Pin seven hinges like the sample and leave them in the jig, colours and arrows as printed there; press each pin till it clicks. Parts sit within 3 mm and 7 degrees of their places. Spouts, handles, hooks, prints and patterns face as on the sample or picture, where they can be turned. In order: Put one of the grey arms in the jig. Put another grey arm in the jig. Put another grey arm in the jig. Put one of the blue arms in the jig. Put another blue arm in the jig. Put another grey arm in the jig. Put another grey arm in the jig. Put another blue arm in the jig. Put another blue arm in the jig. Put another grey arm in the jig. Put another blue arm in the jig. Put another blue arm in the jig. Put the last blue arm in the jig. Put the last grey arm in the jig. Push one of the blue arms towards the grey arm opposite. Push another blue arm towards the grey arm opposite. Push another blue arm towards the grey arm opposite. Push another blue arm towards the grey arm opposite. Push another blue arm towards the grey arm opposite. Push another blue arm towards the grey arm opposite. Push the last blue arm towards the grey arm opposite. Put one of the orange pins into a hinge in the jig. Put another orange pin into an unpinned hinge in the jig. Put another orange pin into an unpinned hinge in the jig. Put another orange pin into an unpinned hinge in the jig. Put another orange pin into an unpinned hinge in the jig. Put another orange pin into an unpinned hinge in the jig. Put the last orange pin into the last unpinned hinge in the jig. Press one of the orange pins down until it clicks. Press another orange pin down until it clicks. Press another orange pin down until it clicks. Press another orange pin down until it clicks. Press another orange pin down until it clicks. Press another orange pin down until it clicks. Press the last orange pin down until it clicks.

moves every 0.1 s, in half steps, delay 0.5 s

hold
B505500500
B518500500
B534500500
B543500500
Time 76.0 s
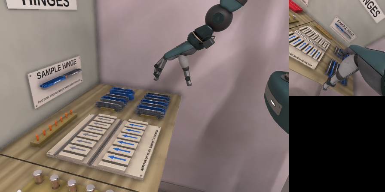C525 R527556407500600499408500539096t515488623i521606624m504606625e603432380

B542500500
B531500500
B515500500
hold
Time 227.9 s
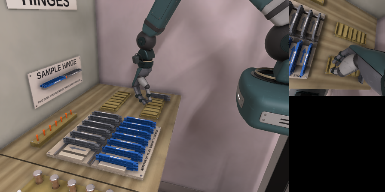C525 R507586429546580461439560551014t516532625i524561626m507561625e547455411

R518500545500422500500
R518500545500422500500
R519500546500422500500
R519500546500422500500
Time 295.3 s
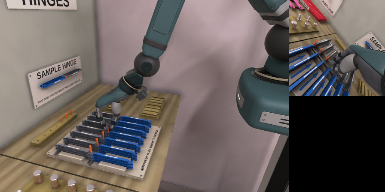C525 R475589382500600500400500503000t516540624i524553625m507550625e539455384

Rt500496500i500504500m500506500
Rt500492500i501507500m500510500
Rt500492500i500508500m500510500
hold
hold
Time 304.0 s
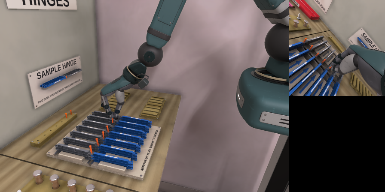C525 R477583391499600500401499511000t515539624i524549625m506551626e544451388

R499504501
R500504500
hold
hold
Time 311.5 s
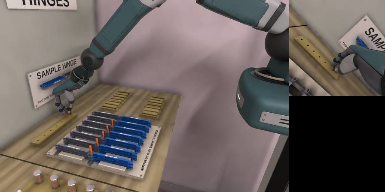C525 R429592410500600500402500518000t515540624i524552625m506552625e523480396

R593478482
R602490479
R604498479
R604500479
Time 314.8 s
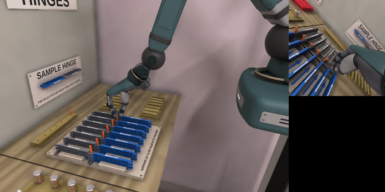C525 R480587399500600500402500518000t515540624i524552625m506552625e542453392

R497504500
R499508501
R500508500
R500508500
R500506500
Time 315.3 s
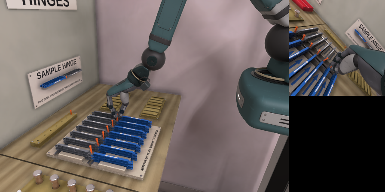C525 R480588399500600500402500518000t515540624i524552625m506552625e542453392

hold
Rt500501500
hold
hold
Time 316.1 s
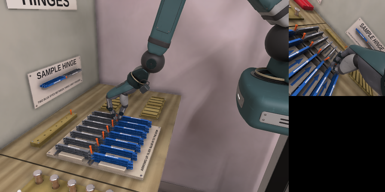C525 R480590399500600500402500518000t515541624i524552625m506551625e540455392

R500502500
R500506500i499499500
R500508500
R500508500
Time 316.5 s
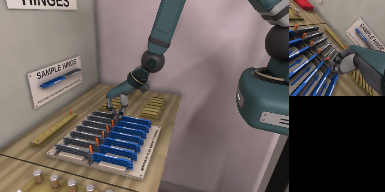C525 R480589399500600500402500518000t515541624i524552625m506551625e540455392

Rm500499500
Ri500499499
hold
hold
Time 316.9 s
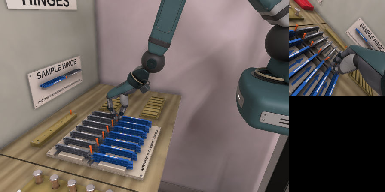C525 R480590399500600500402500518000t515541624i524551626m506551625e540455392

Rm500501500
Rt500497500i500504501m500505501
Rt500492501i500509501m500509501
Rt500491500i501510500m500510500
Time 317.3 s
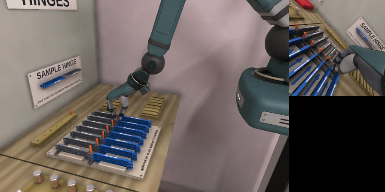C525 R480591399500600500402500518000t515541624i523551625m506550625e539456392

Ri500509500m500508500
Ri500504500m500504500
hold
hold
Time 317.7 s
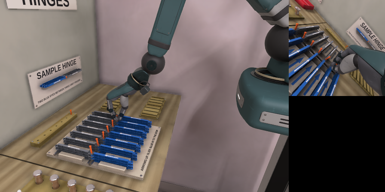C525 R480591399500600500402500518000t515541624i524552625m506552625e539456392

hold
hold
R500494500
R499484501
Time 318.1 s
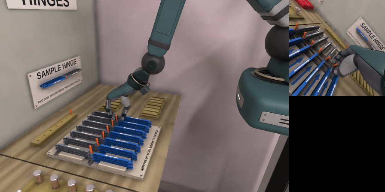C525 R480591399500600500402500518015t515532624i524562625m506562625e539456392

R499478501
R500476500
R492478503
R470480510
R445486519500502500500
R424494527
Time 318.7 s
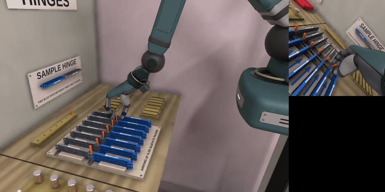C525 R480589399500600500402500518015t515532624i524562625m506562625e540455392

R410496532500504500500
R404498535
R404500535500504500500
R406500534
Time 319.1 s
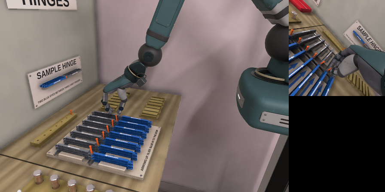C525 R476584401500600500402500518015t515532624i524562625m506562625e543452392

R406502534
R409506534501502501500
R421516529
R448528519500502503500
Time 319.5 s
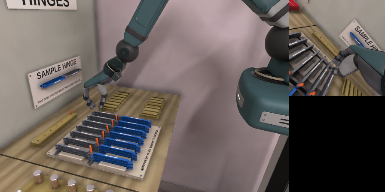C525 R457584407500600500402500520015t515532624i524562625m506562625e537459394

R473528510
R489518506
hold
R500504500
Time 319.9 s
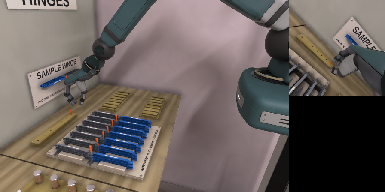C525 R437585415501600500402501522015t515532624i524562625m506562625e529470398

hold
R500500500
hold
hold
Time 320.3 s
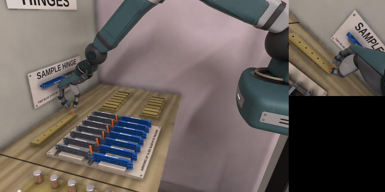C525 R431590417500600500403500523015t515532624i524562625m506562625e524478399

hold
R500510500
R500520500
R500522500
R500518500
R500512500
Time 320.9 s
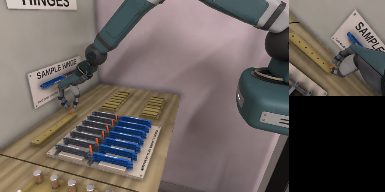C525 R431590417500600500403500523015t515532624i524562625m506562625e524478399

R499506501
hold
R501502501
hold
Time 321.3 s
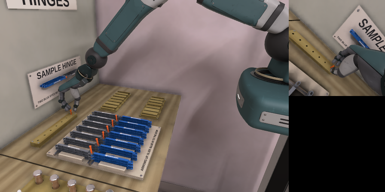C525 R431593417500600500403500523015t515532624i524562625m506562625e523480399

hold
Rt500504500i500495500m500495500
hold
Ri500495500m500495500
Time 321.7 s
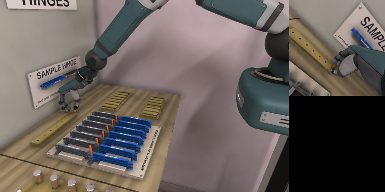C525 R431595417500600500403500523015t515532624i524562625m506562625e523482399

Rt500503500i500495500m500495500
Rt500503500i500495500m500495500
Ri500494500m500495500
Rt500503501m500496500
Rt499504500
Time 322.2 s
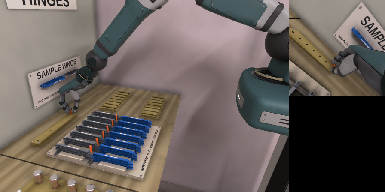C525 R431595417500600500403500523009t515535624i524558626m506559625e523482400

Rt500502499i499497499m500499499
hold
hold
R500498500
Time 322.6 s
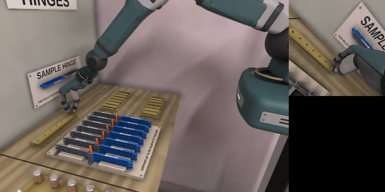C525 R431595417500600500403500523000t516538624i524553626m506553625e523482400

hold
R500494500
R500488500
R500482500
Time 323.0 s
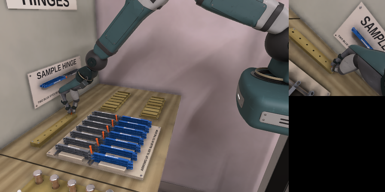C525 R431595417500600500403500523000t515538624i524550626m506552625e523482400

R500480500
R500474500
R501468499
R510454498
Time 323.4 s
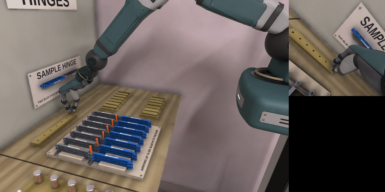C525 R431594417500600500403500523000t515538624i524550626m506552625e523481399

R525448497
R555454492
R583468486
R600484483499502499500
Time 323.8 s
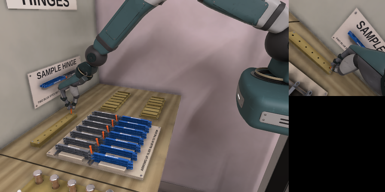C525 R431590417500600500403500523000t515538624i524550626m506552625e524478399

R604494482
R606500483
R606502483
R606504483500502500500
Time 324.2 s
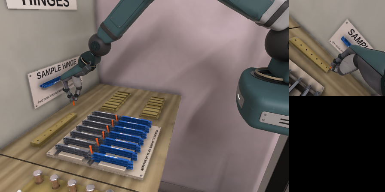C525 R437581416500600500403499523000t515538624i524550626m506552625e530468398

R597508483
R573516488
R544522492500500497500
R523518497
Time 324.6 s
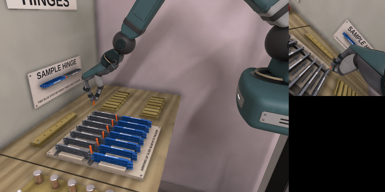C525 R459578412499600500403499524000t515538624i524550626m506552625e540456396

R513510498
hold
R503502500
R500502500
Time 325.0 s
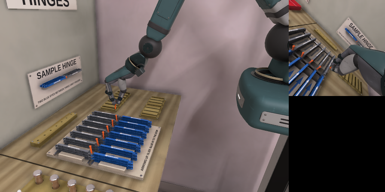C525 R478580408499600500403499525000t515538624i524550626m506552625e547449395

hold
hold
hold
hold
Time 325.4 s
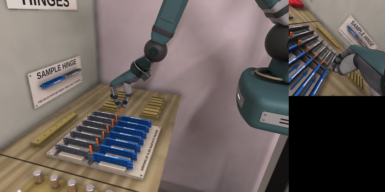C525 R482582408500600500403500525000t515538624i524550626m506552625e547450395

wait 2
R501510499
R501518499
R500518500
R500510500
R499508501
R497508503
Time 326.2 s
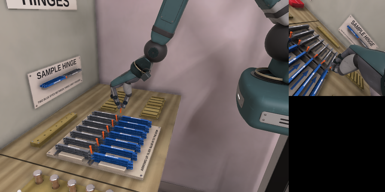C525 R482583408500600500403500525000t515538624i524550626m506552625e546450395

R497508503
hold
R501502499
hold
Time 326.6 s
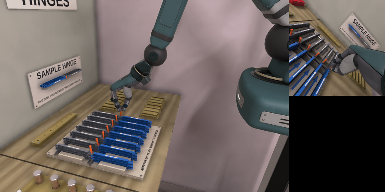C525 R482586408500600500403500525000t515538624i524550626m506552625e544452396

hold
R501500501
hold
hold
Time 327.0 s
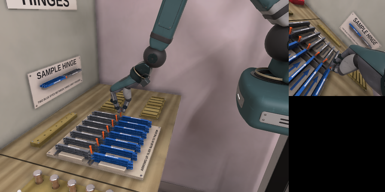C525 R482587408500600500403500525000t515538624i524550626m506552625e543453396

R501494499
R500488497
R500484497
R500484500
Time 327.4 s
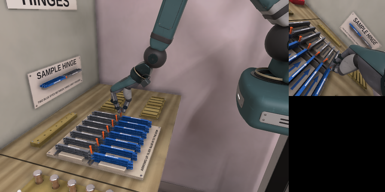C525 R482588408500600500403500525000t515538624i524550626m506552625e543453396

R501488501
R500492503
R499496501
hold
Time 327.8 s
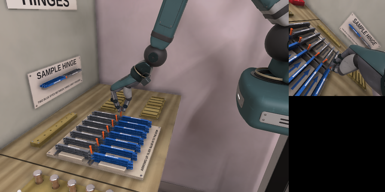C525 R482586408500600500403500525000t515538624i524550626m506552625e544452396

R500498500
hold
hold
hold
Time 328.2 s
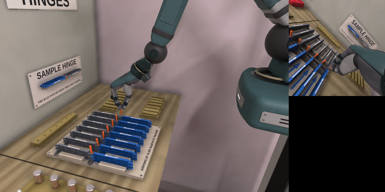C525 R482584408500600500403500525000t515538624i524550626m506552625e546451395

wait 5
R497514503
R496524504500502500500
R496522504
R499514501
R499510501
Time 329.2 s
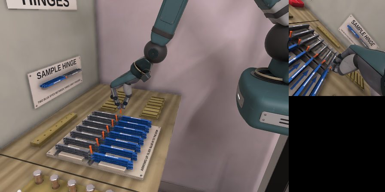C525 R482583408500600500403500525000t515538624i524550626m506552625e546450395

R497508503m500499500
R497506503
R500504500
R503504500
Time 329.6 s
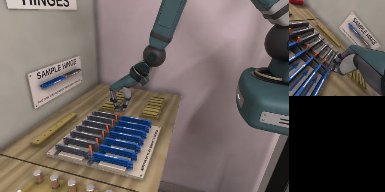C525 R481587409500600500403500525000t515538624i524550626m506552625e543453396

R504502499
hold
hold
hold
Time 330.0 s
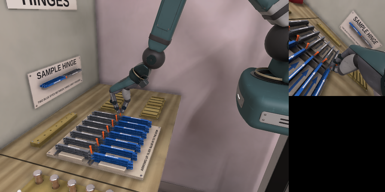C525 R481589409500600500403500525000t515539624i523549625m506551625e542454397

R500494500
R499488499
R500484497
R504484496
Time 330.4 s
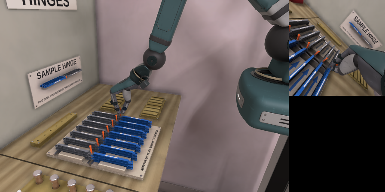C525 R481589409500600500403500525000t515539624i523549625m506551625e541455397

R504486496
R503490497500498500500
hold
hold
